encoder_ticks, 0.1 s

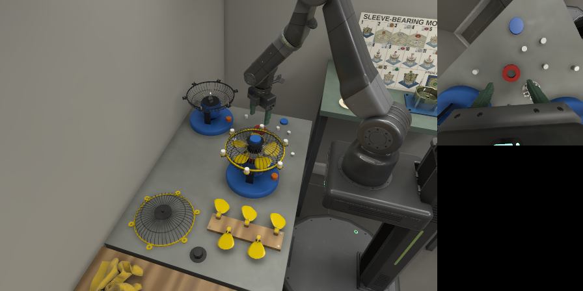R joints 18 44 101 0 35 -74, 452 -199 79, 1 0 -100, -82 57 -1, 72. Torso joints 482. Base. Camera 287 779 862, 24 -68 -69, -95 -31 -2
2257,2550,3192,2047,2444,1209,72,482,0,0,2048

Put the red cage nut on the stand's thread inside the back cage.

2263,2583,3197,2042,2411,1191,72,482,0,0,2048
